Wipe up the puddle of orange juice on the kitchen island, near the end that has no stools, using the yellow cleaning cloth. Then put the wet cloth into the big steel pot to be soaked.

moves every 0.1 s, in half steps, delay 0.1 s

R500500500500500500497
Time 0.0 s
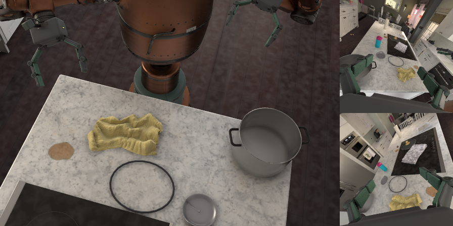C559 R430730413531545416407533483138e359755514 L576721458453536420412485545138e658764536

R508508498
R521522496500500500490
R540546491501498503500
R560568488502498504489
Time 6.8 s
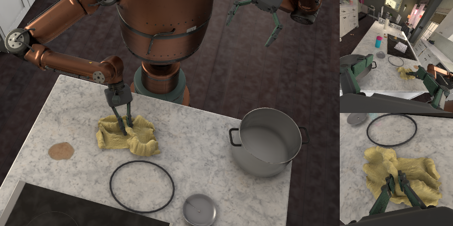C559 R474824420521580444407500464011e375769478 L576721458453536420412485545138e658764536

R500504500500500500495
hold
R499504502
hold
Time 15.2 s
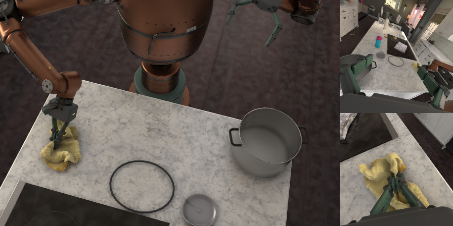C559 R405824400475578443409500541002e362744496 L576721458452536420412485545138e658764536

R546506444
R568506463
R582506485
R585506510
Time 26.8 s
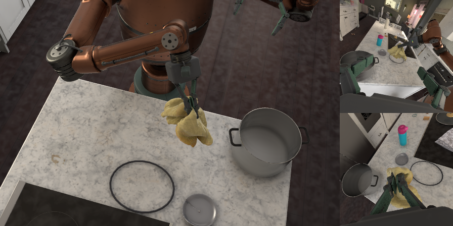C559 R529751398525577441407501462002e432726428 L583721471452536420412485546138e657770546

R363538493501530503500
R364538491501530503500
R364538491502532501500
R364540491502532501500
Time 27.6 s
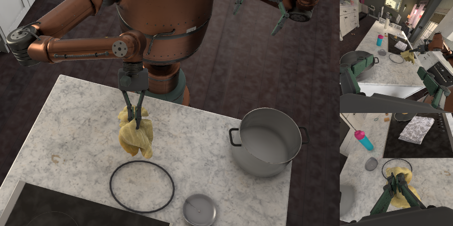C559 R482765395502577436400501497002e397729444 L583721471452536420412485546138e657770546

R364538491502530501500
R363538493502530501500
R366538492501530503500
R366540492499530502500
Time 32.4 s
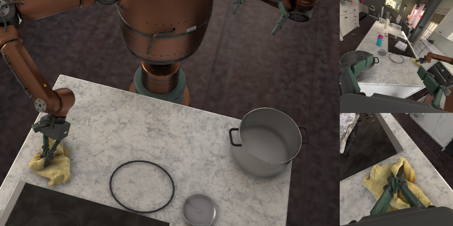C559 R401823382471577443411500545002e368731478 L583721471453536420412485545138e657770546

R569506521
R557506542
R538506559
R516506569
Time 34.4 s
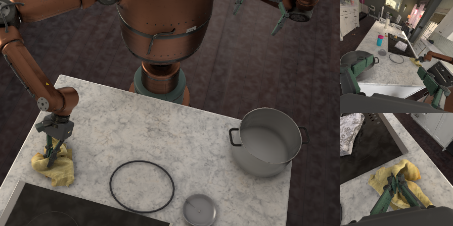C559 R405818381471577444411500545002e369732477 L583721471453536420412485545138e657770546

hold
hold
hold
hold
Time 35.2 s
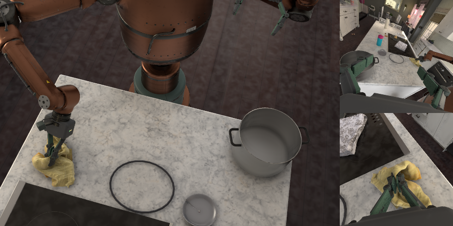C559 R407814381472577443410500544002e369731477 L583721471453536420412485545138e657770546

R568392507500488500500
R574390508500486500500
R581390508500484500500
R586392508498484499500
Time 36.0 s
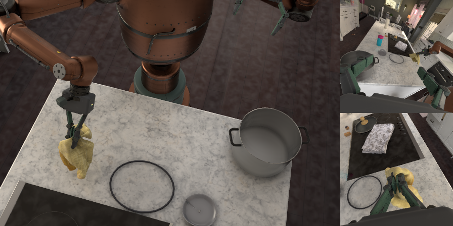C559 R434778384483577438404501527002e372723473 L583721471453536420412485545138e657770546

R610416510498478499500
R612420509498478499500
R618428512500478500500
R620434512500476500500
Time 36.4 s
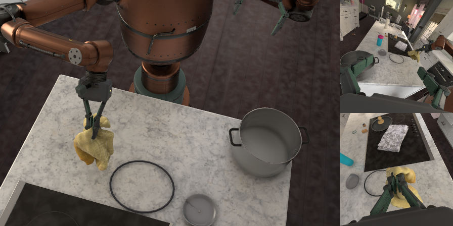C559 R453764386491577436401501515002e378724463 L583721471453536420412485545138e657770546

R625442512500476500500
R626446513497474501500
R630454515497474501500
R633460514498474499500
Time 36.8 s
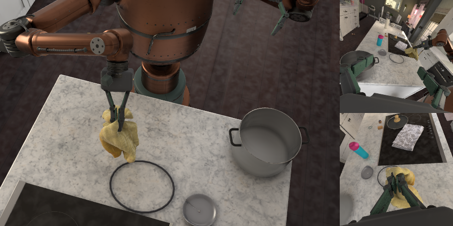C559 R474754388500576436400501500002e390726450 L583721471453536420412486545138e657770546

R634466515498474499500
R635472514498474499500
R634478515498472499500
R636484516498472499500
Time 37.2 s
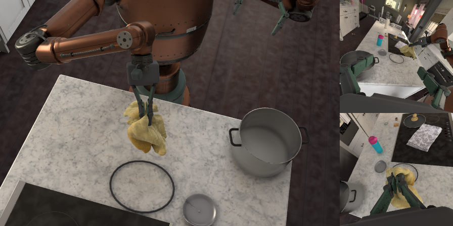C559 R498748390510576436401500485002e407726438 L583721471453536420412486545138e657770546

R636490516498472499500
R639494516498472499500
R639496516498472499500
R639498516498472499500
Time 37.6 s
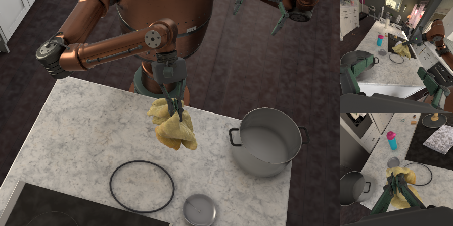C559 R521747393521576438405500469002e424726430 L583721471453536420412486545138e657770546

R636500516498472499500
R636500516499472497500
R637502515499472497500
R637500515499472497500
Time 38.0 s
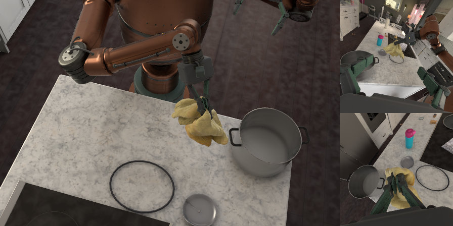C559 R545747395530576442411500454002e442726426 L583721471453536420412486545138e657770546

R637500515498472499500
R636500516498472499500
R636500516497474498500
R636500516498474496500
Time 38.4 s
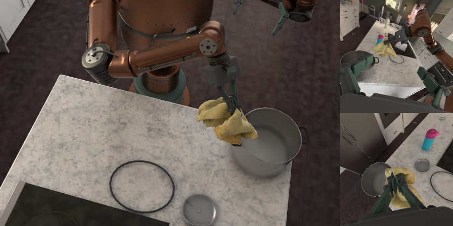C559 R569747398539576448420500440002e459726426 L583721471453536420412485545138e657770546

R636500516498472496500
R636500516499472497500
R631500513498472499500
R622500513498476499500
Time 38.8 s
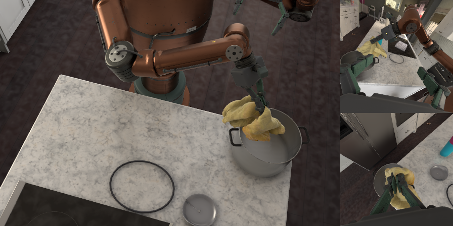C559 R593747400547575454431500428002e477725428 L583721471453536420412485545138e657770546

R598500510498480496500
R569498508498486496500
R536498502
R513496501499496497500
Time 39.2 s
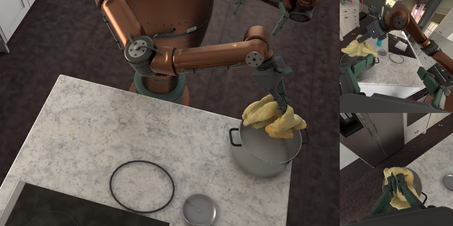C559 R610747402552575459439500421002e491724433 L584721471453536420412485545138e657770546

hold
hold
hold
hold
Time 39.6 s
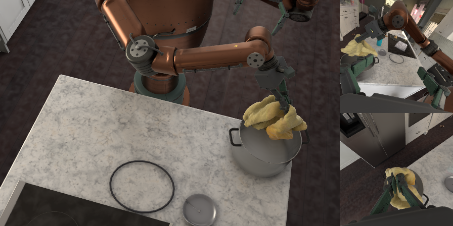C559 R611747402553574460440500420002e492724434 L583721471453536420412485545138e657770546

hold
hold
hold
hold
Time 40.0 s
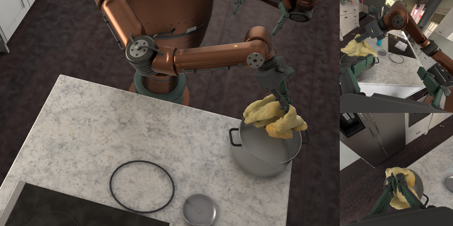C559 R611747402554574460440500420002e492724434 L583721471453536420412485545138e657770546

hold
hold
hold
hold
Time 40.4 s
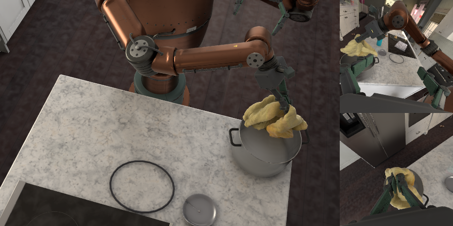C559 R611747402554574460440500420002e492724434 L583721471453536420412485545138e657770546

hold
hold
hold
hold
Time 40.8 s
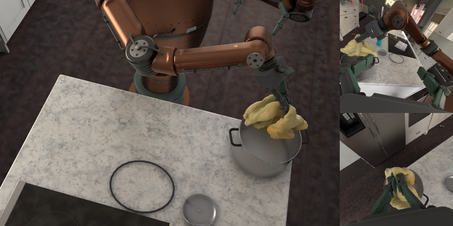C559 R611747402554574460440500420002e492724434 L583721471453536420412485545138e657770546

R500516500
R500538500
R500568500501500503500
R500588500
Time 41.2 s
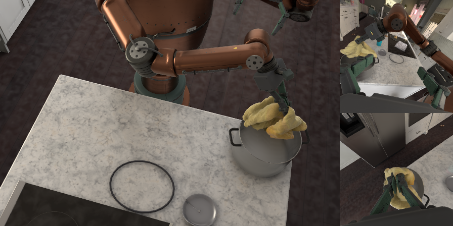C559 R611751402553574460440500420002e492726434 L583721471453536420412485545138e657770546

R498602499502500504500
R500608500
R497612501e495568501
R499612502502498501500
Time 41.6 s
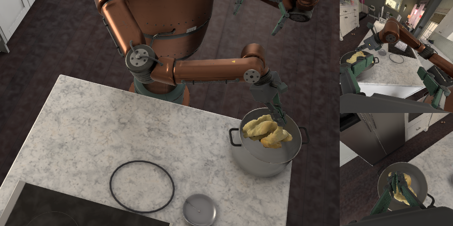C559 R611768402552576460440500420002e491734433 L583721471453536420412485545138e657770546

R497612501
R500610500503500502500
R500608500502500504500
R500600500
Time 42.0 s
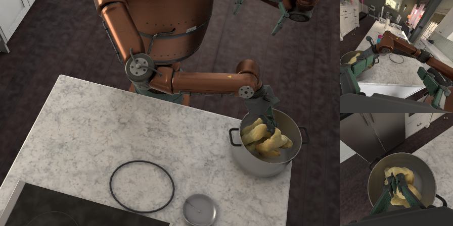C559 R611788402551577462440500420002e490746434 L583721471453536420412485545138e657770546

R500580500
R499558502
R499532502
hold
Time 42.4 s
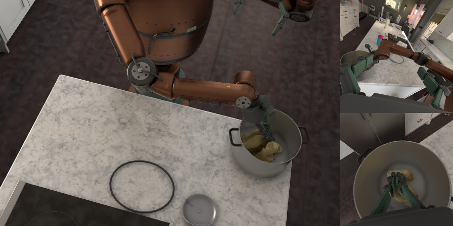C559 R611801402551577462440500420002e491753436 L583721471453536420412485545138e657770546

hold
hold
hold
hold
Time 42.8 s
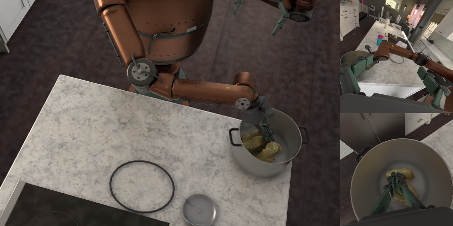C559 R611803402551577462440500420002e491754436 L583721471453536420412485545138e657770546

hold
R497498501
hold
hold
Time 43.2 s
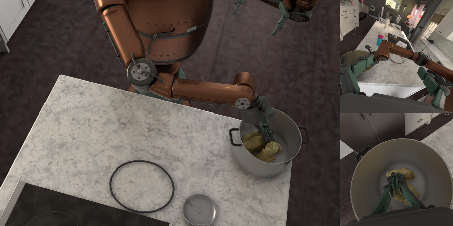C559 R611803402551577462440500420002e491754436 L583721471453536420412485545138e657770546

hold
hold
R500498500502500501540
R500498500502500501540
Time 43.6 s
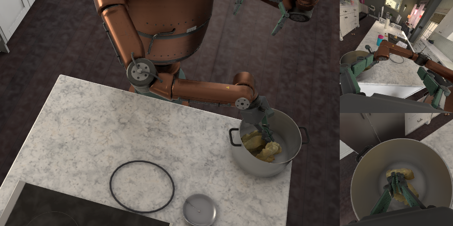C559 R611803402551577462440500420002e490754436 L583721471453536420412485545138e657770546

R500498500500500500540
R498500499500500500540
R497500501500500500540
R498500499500500500536
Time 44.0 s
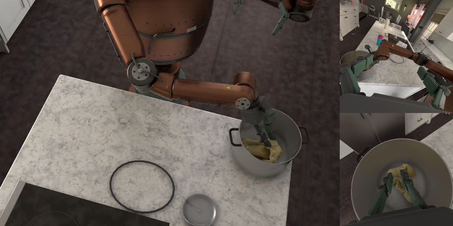C559 R611802402550578462440500420030e491753436 L583721471453536420412485545138e657770546

hold
hold
hold
hold
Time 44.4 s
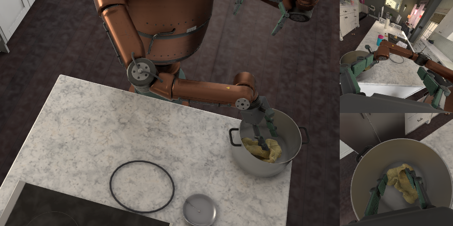C559 R611802402550578462440500420062e491753436 L583721471453536420412485545138e657770546

R499498502500500500505
R496488502
R495470504500500500513
R493442505
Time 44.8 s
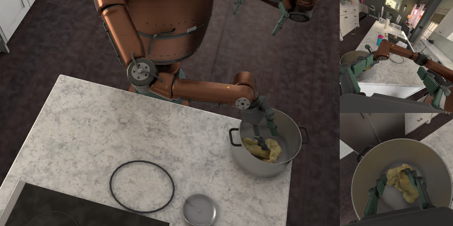C559 R611802402550578462440500420068e491753436 L583721471453536420412485545138e657770546

R488416509500500500524
R480396514
R473386519500500500527
R463386527
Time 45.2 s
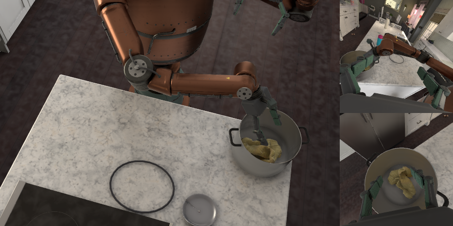C559 R608787404550578462440500420097e489747434 L583721471452536420412485545138e657770546

R452388535500500500531e469454482
R446398541e462458482
R443410543502500501521
R448426537
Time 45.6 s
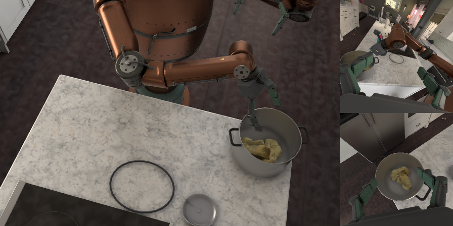C559 R601769410551577462440500420130e483739431 L583721471452536420412485546138e657770546

R460446530
R476468518
R488484509
hold
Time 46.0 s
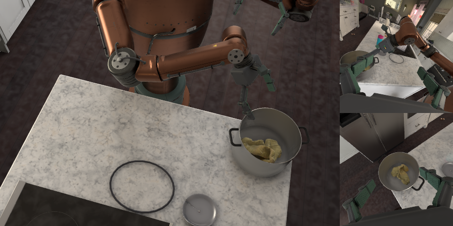C559 R594760415551577462440500420137e478734429 L583721471452536420412485545138e657770546

hold
hold
hold
hold
